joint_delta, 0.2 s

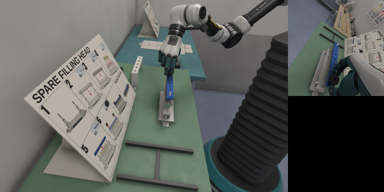R joints 31 23 87 41 -85 -30, 562 -330 134, 1 -2 -100, 85 52 0, 33, tips 14 23 124, 23 71 126, 6 70 125, -10 40 66, -21 39 59. Torso joints 436. Base. Camera 1064 105 470, -52 -62 -59, -79 61 6

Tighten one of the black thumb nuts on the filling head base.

R593512357628402216501t500500500i500500500m500500500r500500500l501500500 B500500500
